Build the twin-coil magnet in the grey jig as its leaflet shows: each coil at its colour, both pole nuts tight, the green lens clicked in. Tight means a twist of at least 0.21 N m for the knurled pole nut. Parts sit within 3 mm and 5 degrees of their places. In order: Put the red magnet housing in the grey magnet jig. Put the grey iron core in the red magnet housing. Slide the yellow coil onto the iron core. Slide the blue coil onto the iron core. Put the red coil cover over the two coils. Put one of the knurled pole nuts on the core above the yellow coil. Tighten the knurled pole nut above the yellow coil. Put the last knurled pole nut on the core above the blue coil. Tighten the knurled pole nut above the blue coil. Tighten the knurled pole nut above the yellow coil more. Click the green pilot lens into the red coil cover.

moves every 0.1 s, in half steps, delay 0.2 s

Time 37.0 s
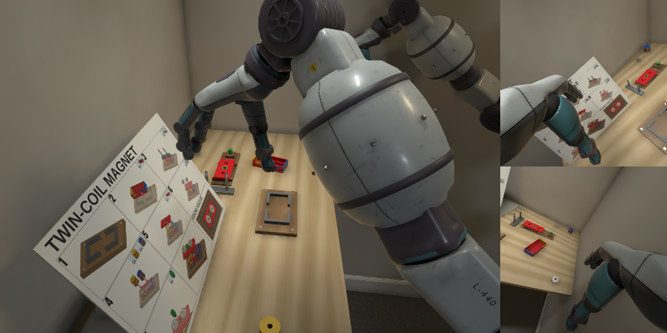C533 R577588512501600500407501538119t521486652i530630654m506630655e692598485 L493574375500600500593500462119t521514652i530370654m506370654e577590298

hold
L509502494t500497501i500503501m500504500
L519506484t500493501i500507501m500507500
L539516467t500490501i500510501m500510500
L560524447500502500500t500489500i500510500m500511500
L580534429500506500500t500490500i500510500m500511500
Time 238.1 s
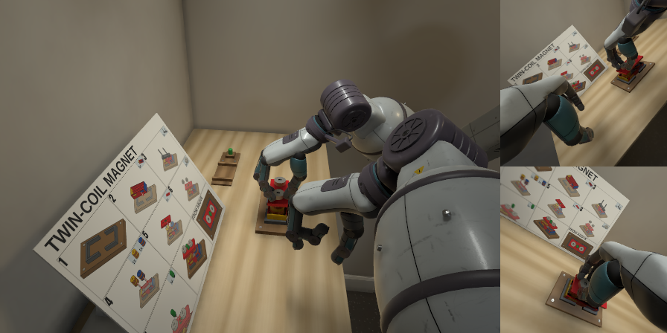C533 R519622410499600501401499516017t520540652i534575653m507581655e639620450 L531606351500600500590500457029t522476654i522408655m509446592e538558225

R500500504500448500500t498499500m500501500
R500500504500442500500m500501500
R500500504498442499500t498500499i500500499m500501499
R501500503497452501500t499499499i500501499m500503499
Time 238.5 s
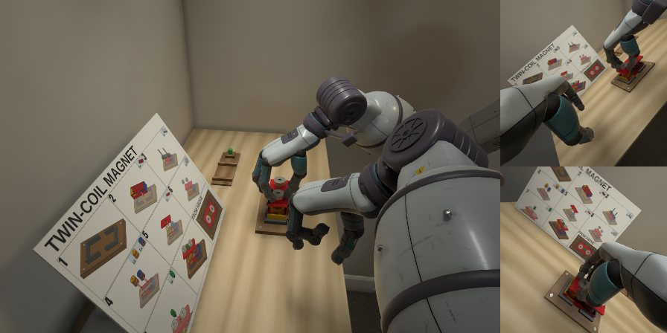C533 R519622411499600501401499486022t521537653i535578654m507582655e640614459 L531605351500600500590500457029t522476654i522408655m509446592e538558225

R499500502497466501500t499497499i500502499m500504500
R500500500i499502500m500502501
R500498500498494499500
Rm500498500
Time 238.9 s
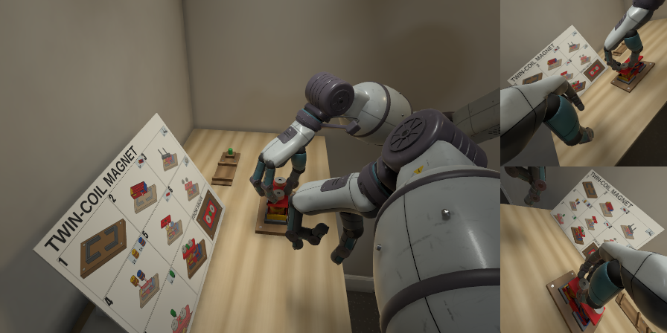C533 R519622412499600501410499457027t519535652i535580653m507585655e640609464 L531606351500600500590500457029t522476654i522408655m509446592e538558225

R500500500t501499501
Rt502499501i500502501m502497499
Rt502503501i500498501m502494499
Rt501507501i500494501
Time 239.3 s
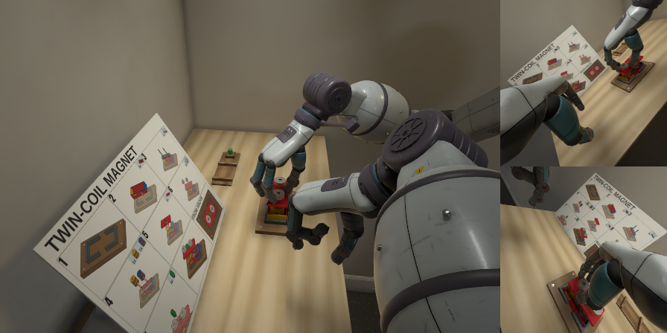C533 R519622411499600500410500456029t520533653i534582654m508583655e639609464 L531606351500600500590500457029t522476654i522408655m509446592e538558225

Rt501504500i500496500m500495500
Rt501500500i500499500m500499500
Rt501512496i499495498m499494497
Rt503524492i498489496m499489495
Rt503528491i498487496m499487495
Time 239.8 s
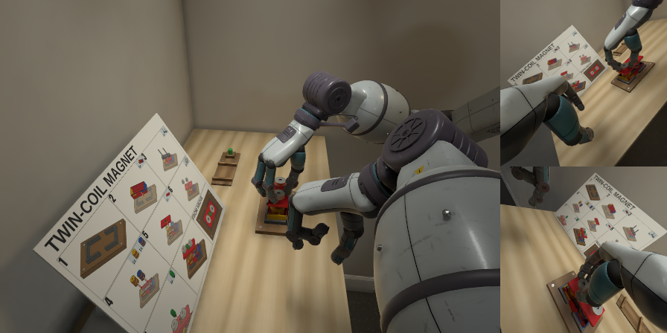C533 R519622411500600500410500456021t521537653i534578654m509579654e639609464 L531606351500600500590500457029t522476654i522408655m509446592e538558225

Rt503527491i498487496
Ri498486496m500487495
R500500500500502500500t503527490m500486494
R500500500500508500500t503528490i497486495
R500500500500518500500
R501500498500534500500t503529489i497485495
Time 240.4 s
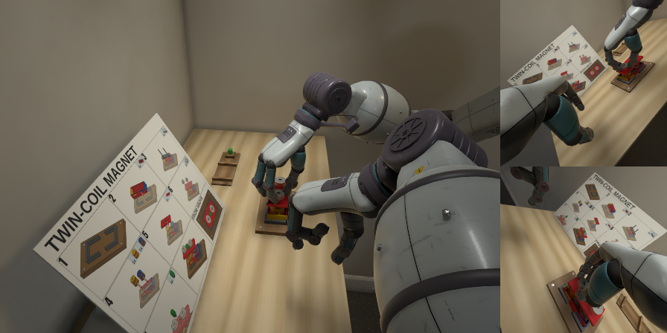C533 R519622412500600500409500459019t521539653i535578654m509579654e640609464 L531606351500600500590500457029t522476654i522408655m509446592e538558225

R501500498500546500500t504530489m499485494
R501500498500552500500
R500500500502550501500
R500498500502540501500t511530489i497488496m498482493
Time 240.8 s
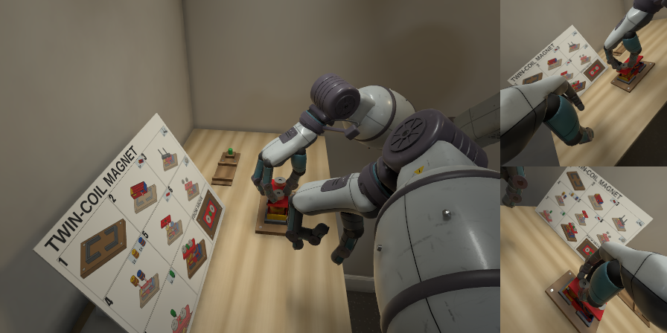C533 R519622411499600499401499487018t516539652i534576654m510580655e640614458 L531606351500600500590500457029t522476654i522408655m509446592e538558225

R500500500502528501500
R499500502501516498500
R500498500501506498500t514530489m499483492
hold
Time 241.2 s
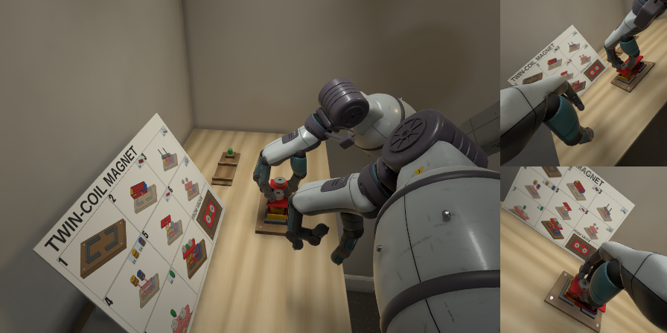C533 R519622411499600500400499508017t514540652i535576654m508579655e639618453 L531606351500600500590500457029t522476654i522408655m509446592e538558225

Rt515529489i497486495
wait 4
Rt515530489i496486495
hold
hold
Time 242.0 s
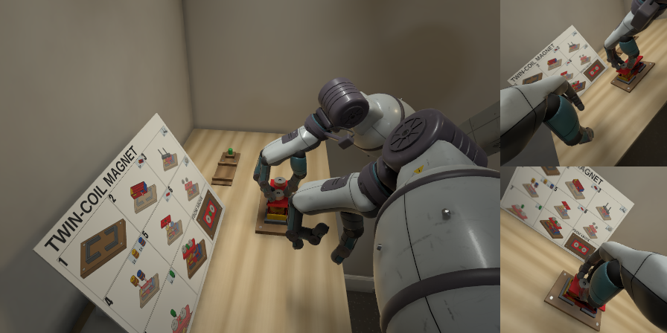C533 R519622411499600500400499508017t515540652i535576654m507578654e639618453 L531606351500600500590500457029t522476654i522408655m509446592e538558225

R500498500500494500500t508515496i497492498m500492497
R500498500500486500500t499500500i500499500m500499500
R500498500500476500500i501500500m500501500
R500498500500468500500t500500499i500500499
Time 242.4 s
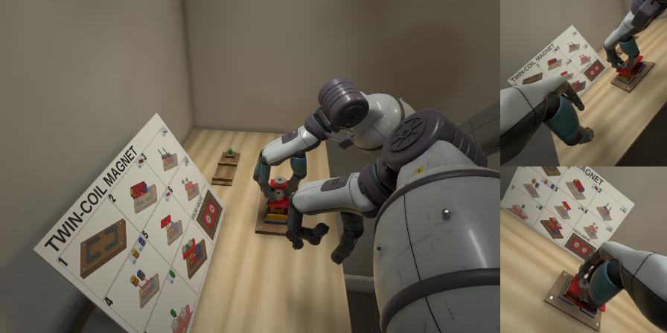C533 R519622411499600500400499504018t516539652i535577655m507579654e640617455 L531606351500600500590500457029t522476654i522408655m509446592e538558225

R500500500500462500500t500500499i500501499m500501499
R501500503500462500500i499501500m500501500
R501500503498470499500t500496500i500505500m500505500
R499500502498480499500t503495500i499506500m501506500
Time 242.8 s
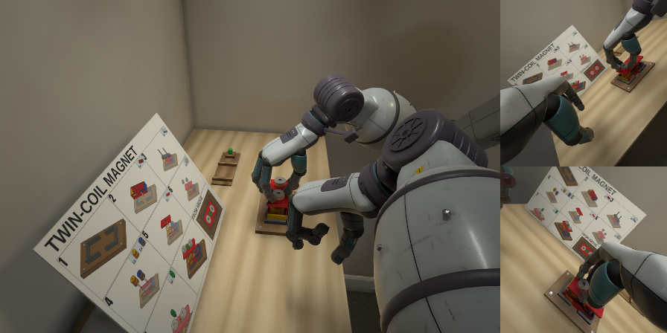C533 R519622411499600501402499480022t515537652i536578654m507580654e640612461 L531606351500600500590500457029t522476654i522408655m509446592e538558225

R500500500497490501500t505495501i498506500m501504500
Rt505498501i498502500m501500500
Rm501498500
hold
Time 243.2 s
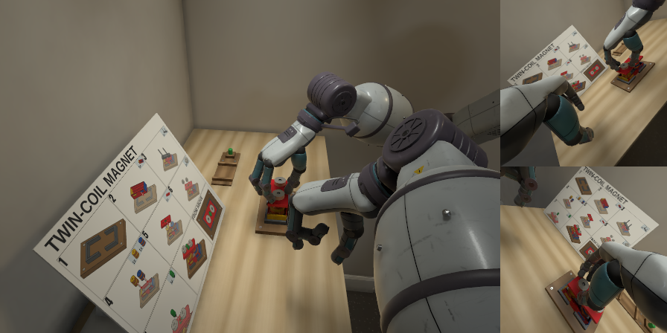C533 R519622411499600500405499468033t519532653i534585654m508586654e640610463 L531606351500600500590500457029t522476654i522408655m509446592e538558225

hold
hold
R500502500
hold
R500502500t501500500
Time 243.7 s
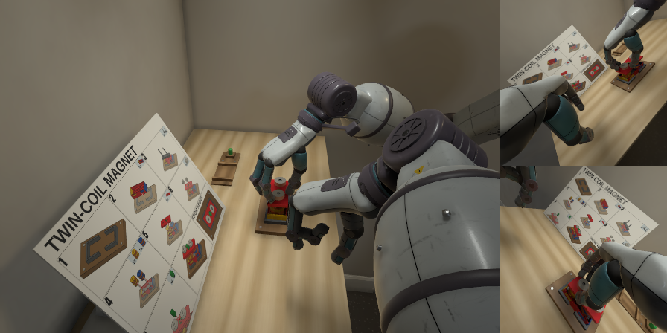C533 R519622411499600499405499468032t521532653i533584654m509584654e640611463 L531606351500600500590500457029t522476654i522408655m509446592e538558225

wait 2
Rt500503500i500498500m500497500
Rt500507500i500495500m500494500
Rt500510500i500492500m500491500
Rt500504500i500491500m500496500
Rt500500499i500501500m500499500
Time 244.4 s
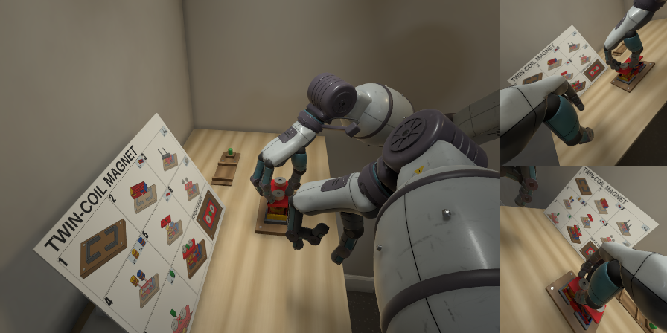C533 R519622411499600499405499468024t521536653i533581654m509580654e641611463 L531606351500600500590500457029t522476654i522408655m509446592e538558225

Rt501512496i499497498m500495497
Rt502524492i498492497m499489495
Rt503528490i498488496m499487494
Rt503527491m499486495
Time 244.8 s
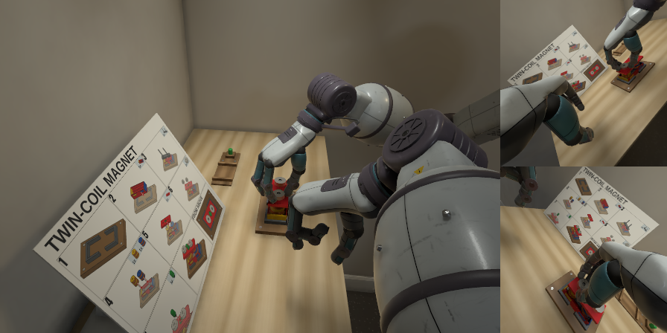C533 R519622411499600499405499468020t522538653i533579654m509579654e641611463 L531606351500600500590500457029t522476654i522408655m509446592e538558225

hold
R500500500501504498500
R500500500501512498500
R498500499500526500500t503527490i498487496m500486494
R498500499502540501500t504529489i498486496m500484493
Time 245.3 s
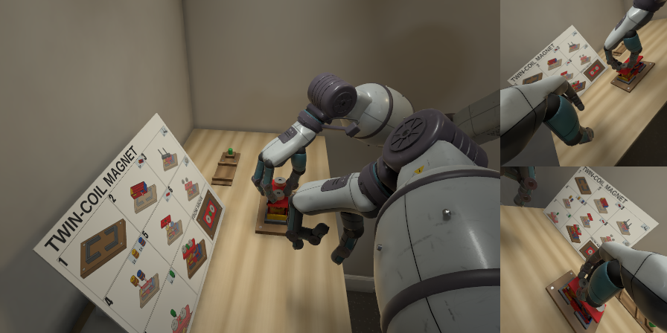C533 R519622411500600500404500471019t521539652i533578654m508579655e640611462 L531606351500600500590500457029t522476654i522408655m509446592e538558225

R501500498502550501500
R501500498500552500500i498488496
R500500500500546500500t509529489
R500500500503536499500
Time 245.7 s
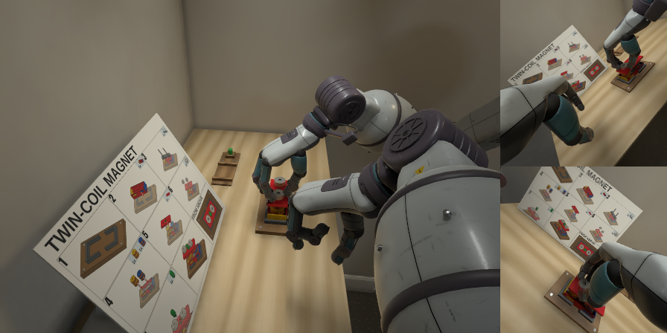C533 R519622411499600500400499503018t515539652i534576654m510581655e640617455 L531606351500600500590500457029t522476654i522408655m509446592e538558225

R500500500503522499500t513529489m498481492
R500500500501510498500
Rt515529490
R499498502
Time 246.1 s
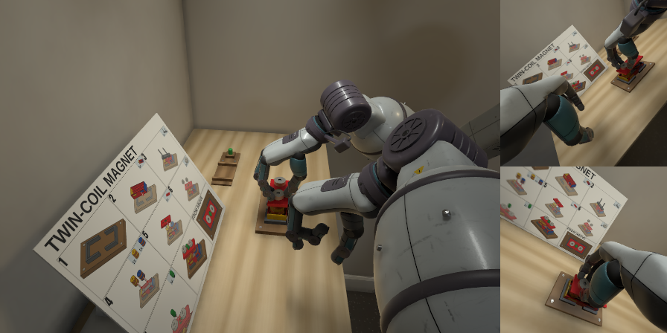C533 R519622411499600500402499520018t514540652i534577654m508580655e638619450 L531606351500600500590500457029t522476654i522408655m509446592e538558225

hold
R499500502500498500500t503515495i498494498m500490496
R500502500500488500500t492500499i500501500m500499500
R502502501500480500500t492500499m500501500
